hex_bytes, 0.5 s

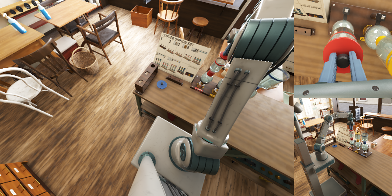R 479 399 498, 1 100 2, 96 -1 -28, 20. Base. Camera 1521, 0 89 45, 100 0 0

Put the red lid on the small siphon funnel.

7FC7FF848800800800FFF800800800
